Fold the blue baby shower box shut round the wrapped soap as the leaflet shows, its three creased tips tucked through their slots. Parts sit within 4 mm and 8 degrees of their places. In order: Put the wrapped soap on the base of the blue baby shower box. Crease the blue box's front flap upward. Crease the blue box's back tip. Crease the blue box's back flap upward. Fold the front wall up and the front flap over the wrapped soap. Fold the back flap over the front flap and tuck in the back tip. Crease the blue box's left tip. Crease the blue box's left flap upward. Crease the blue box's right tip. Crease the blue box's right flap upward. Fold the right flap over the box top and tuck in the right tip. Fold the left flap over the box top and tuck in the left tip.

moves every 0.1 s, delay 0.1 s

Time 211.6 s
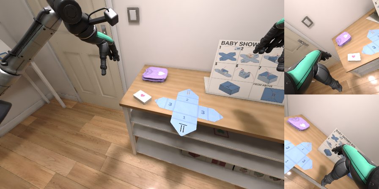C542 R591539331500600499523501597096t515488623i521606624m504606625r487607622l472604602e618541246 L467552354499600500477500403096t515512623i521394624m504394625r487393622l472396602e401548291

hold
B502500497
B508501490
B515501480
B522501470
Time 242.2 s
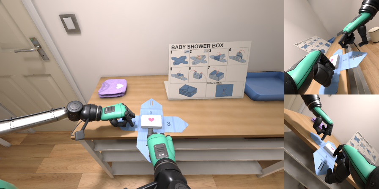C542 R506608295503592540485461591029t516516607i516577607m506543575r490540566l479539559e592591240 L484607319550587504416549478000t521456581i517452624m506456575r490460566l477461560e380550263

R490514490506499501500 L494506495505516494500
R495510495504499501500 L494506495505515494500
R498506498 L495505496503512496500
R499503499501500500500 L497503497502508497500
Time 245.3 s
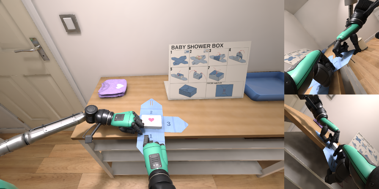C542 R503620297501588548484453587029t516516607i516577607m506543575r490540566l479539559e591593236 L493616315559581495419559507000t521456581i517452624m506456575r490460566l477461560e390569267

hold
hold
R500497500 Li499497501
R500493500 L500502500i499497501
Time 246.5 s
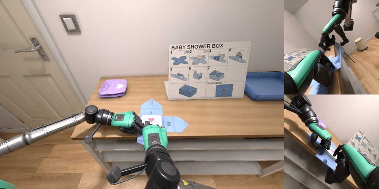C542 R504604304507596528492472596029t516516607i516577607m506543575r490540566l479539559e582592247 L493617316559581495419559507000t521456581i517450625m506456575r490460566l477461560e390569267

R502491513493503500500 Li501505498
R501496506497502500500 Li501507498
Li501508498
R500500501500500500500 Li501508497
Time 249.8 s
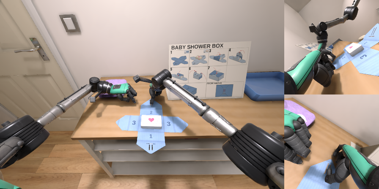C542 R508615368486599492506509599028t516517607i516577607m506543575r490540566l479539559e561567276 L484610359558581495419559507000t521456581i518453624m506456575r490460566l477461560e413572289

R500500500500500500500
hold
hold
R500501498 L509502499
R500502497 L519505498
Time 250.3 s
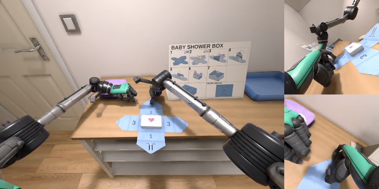C542 R508616368486599492506509599028t516517607i516577607m506543575r490540566l479539559e561567276 L484610359558581495419559506000t521456581i518453624m506456575r490460566l477461560e414572290

R501504497 L526508498
R501503498 L525509498e511504504
R500502499 L517509499
L509508499
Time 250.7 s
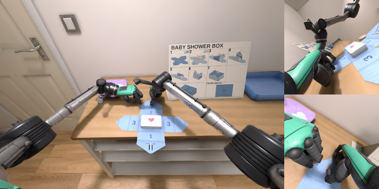C542 R508617367486599492506509599028t516517607i516577607m506543575r490540566l479539559e562568275 L494614359558581495419558507000t521456581i518453624m506456575r490460566l477461560e418574291

hold
hold
hold
L500500500
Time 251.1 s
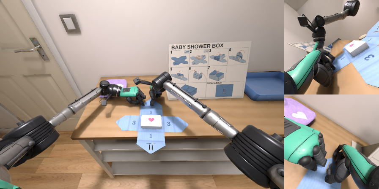C542 R508617367486599492506509599028t516517607i516577607m506543575r490540566l479539559e562568275 L496615359558581495419559507000t521456581i518453624m506456575r490460566l477461560e419574291

hold
R500501500 L500501500
L500501500
R500502499 L501502500
R500502499 L501502500
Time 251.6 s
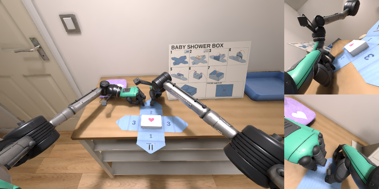C542 R508618367486599492506509599028t516517607i516577607m506543575r490540566l479539559e562568275 L496616359558581495419559507000t521456581i518453624m506456575r490460566l477461560e419574291

R500502500 L501502500
R500502500 Li499499500
R499502500
R500502500 Li499500500
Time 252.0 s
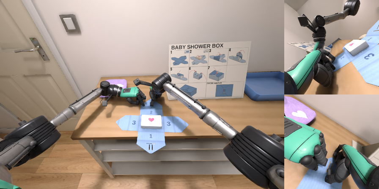C542 R508619367486599492506509599028t516517607i516577607m506543575r490540566l479539559e561569275 L496616359558581495419559507000t521456581i517453624m506456575r490460566l477461560e420575291

R500501500 Li500501500
hold
Li500499500
Ri500500501 L500502500
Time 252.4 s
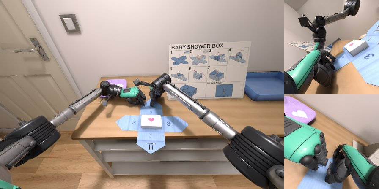C542 R508619367486599492506509599028t516517607i516577607m506543575r490540566l479539559e561569275 L496616359558581495419559507000t521456581i517453624m506456575r490460566l477461560e420575291

hold
R500501500 Li499497501
R500502500
Li499497501
L501502500
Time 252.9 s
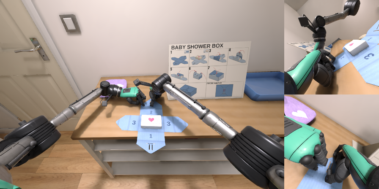C542 R508619367486599492506509599028t516517607i516577607m506543575r490540566l479539559e561569275 L496617359558581495419559507000t521456581i517451625m506456575r490460566l477461560e420575291

hold
R500502499
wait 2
R500502497
R500502495 L501502500i499500500
R501502494
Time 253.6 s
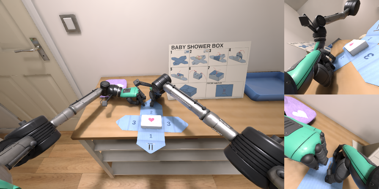C542 R508619366486599492506508599028t516517607i516578607m506543575r490540566l479539559e562570275 L496617359558581495419559507000t521456581i517451625m506456575r490460566l477461560e420575291

R501502495
R501500496 Li499500500
R500499497 Li500501500
R500498498i500497500
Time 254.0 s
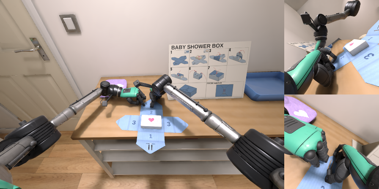C542 R508619365486599492506508599029t516517607i516580608m506543575r490540566l479539559e563570274 L496617359559581495419559507000t521456581i517451625m506456575r490460566l477461560e420575291

R500496498 L500502500
R500495498
R499496499i500495499
R500499503
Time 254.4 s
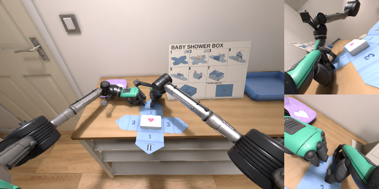C542 R508617364486599492506509599030t517517607i516580608m506543575r490540566l479539559e564570274 L496617359559581495419559507000t521456581i517451625m506456575r490460566l477461560e420575291

R500501507i500494499
R500503507
R500505504i500499499 Li500502499
R500504499i500502500
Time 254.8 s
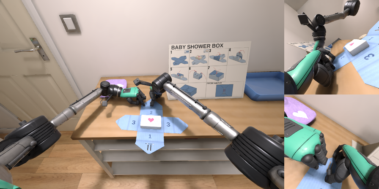C542 R509618366486599492506509599027t517517607i516574608m506543575r490540566l479539559e562569275 L496617359559581495419559507000t521456581i517451625m506456575r490460566l477461560e420575291

R499501495i500503500 Li500503499
R500500494
R500500496
R500498498
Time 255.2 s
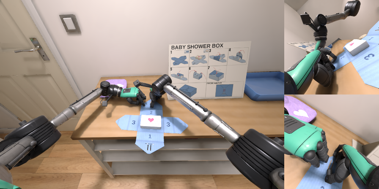C542 R508619365486599492506509599029t516517607i516578608m506543575r490540566l479539559e563570274 L496617359559581495419559507000t521456581i517451625m506456575r490460566l477461560e420575291

R500497498
R500495498
R500495497
R500495495i500497500
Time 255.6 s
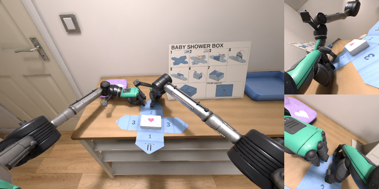C542 R508617364486599492506509599029t516517607i516579608m506543575r490540566l479539559e564570274 L496617359559581495419559507000t521456581i517452625m506456575r490460566l477461560e420575291

R500497494
R500500494i499497500
R499503494
R500504494 Li500503499
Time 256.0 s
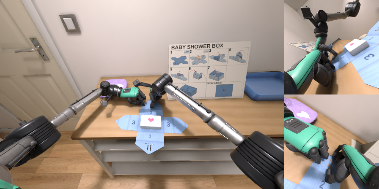C542 R508617361486599492506509599028t517517607i516577608m506543575r490540566l479539559e566572273 L496617359559581495419559507000t521456581i517452625m506456575r490460566l477461560e420575291

R500505495
R500505497
R499505498i499499499
hold
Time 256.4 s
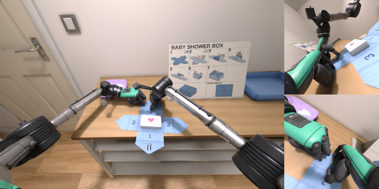C542 R508618360486599492506509599028t517517607i516576608m506543575r490540566l479539559e567573272 L496617359559581495419559507000t521456581i517452625m506456575r490460566l477461560e420575291

Ri499500500
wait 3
R500501500i499501501
R500499501
R500496503
R500495506 L500498500
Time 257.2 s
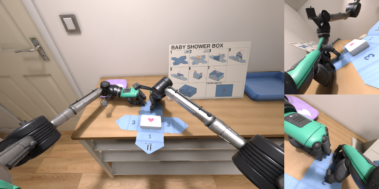C542 R508618360486599492506509599028t516517607i516577608m506543575r490540566l479539559e567573272 L496617359559581495419559507000t521456581i517452625m506456575r490460566l477461560e420575292

R500496508 L499495498
R501498509 L498494490
R501499509i500500499 L497495480i500499500
L496496475
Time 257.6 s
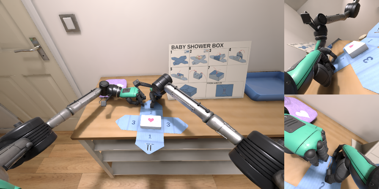C542 R508617363486599492506509599028t516517607i516577608m506543575r490540566l479539559e565571273 L496615356558581495419558506000t521456581i517454624m506456575r490460566l477461560e417575290

R500500502 L496498475
L498499484
R500500500
Li500498501
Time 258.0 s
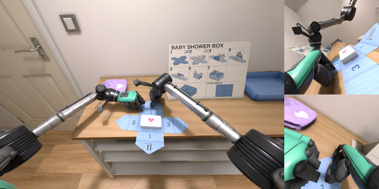C542 R508617364486599492506509599028t516517607i516577607m506543575r490540566l479539559e564570274 L495614348558581495419558507000t521456580i518455624m506456575r490460566l477461560e409576284

hold
hold
R501501498 L501502499i499498500
R502503498 L502504499
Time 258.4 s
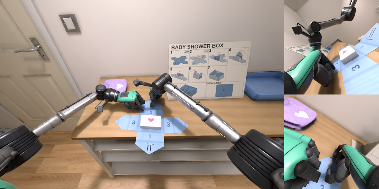C542 R508617364486599492506509599028t516517607i516577607m506543575r490540566l479539559e564570274 L495614348558581495419559507000t521456581i518453624m506456575r490460566l477461560e409576284

R502504498 L503506500
R501504498 L502506500i500498501
R501503498 L501505500i500498501
R500502499 L501503499
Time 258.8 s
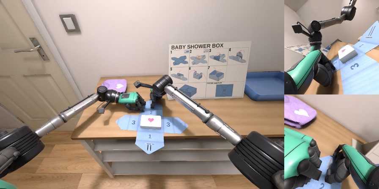C542 R509619363486599492506509599028t516517607i516577607m506543575r490540566l479539559e565572273 L496616348559581495419559507000t521456581i518453624m506456575r490460566l477461560e410577284

R500501498i500500501 L501503499i499498500
R499501496
R500501495
R500501495 Li499497501
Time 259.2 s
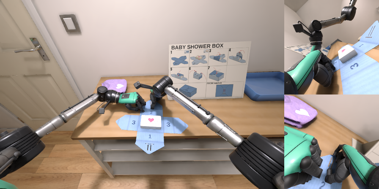C542 R509619362486599492506509599028t516517607i516578607m506543575r490540566l479539559e565572273 L496616348559581495419559507000t521456581i517454624m506456575r490460566l477461560e411577284

hold
R500500498
R500498500i500498500 Li499497501
R500497501i500497500
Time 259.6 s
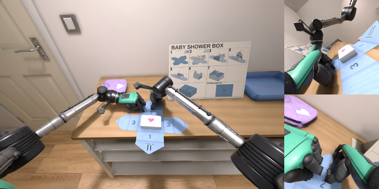C542 R509618361486599492506509599029t517517607i516579608m506543575r490540566l479539559e566573272 L496616348559581495419559507000t521456581i517452625m506456575r490460566l477461560e411577284

R500499504
R501502506i500497499
R501503504
Ri500501500
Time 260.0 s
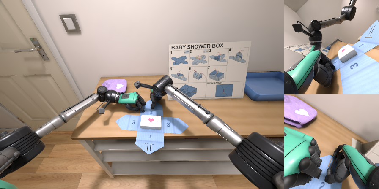C542 R509619363486599492506509599028t517517607i516576608m506543575r490540566l479539559e565572273 L496617348559581495419559507000t521456581i517451625m506456575r490460566l477461560e410577284

R500501497
R499501494e506500499 Li500499500
R499501494
R500501496 Li500499500
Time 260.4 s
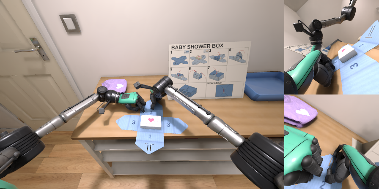C542 R509619361486599492506509599029t516517607i516579608m506543575r490540566l479539559e567572273 L496617348559581495419559507000t521456581i517451625m506456575r490460566l477461560e410577284

R500499497 Li499500500
R500496498i500498500 Li500501500
R500493498
R500489498i500496499
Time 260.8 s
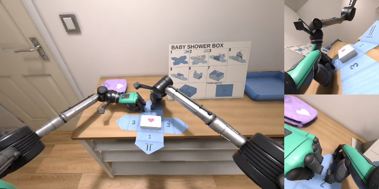C542 R509618360486599492506509599030t517517607i516580608m506543575r490540566l479539559e567572272 L496617348559581495419559507000t521456581i517451625m506456575r490460566l477461560e410577284

R499485496
R499482494i500495499
R499482492i501495499
R499483491
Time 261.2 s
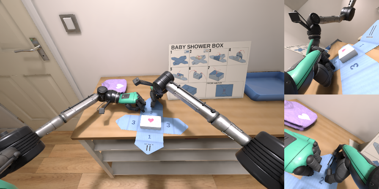C542 R509611359486599492506509599029t517517607i516579608m506543575r490540566l479539559e569571273 L496617348559581495419559507000t521456581i517452625m506456575r490460566l477461560e410577284

R498485488i501495499
R498487485
R498490483i500497500
R499493484
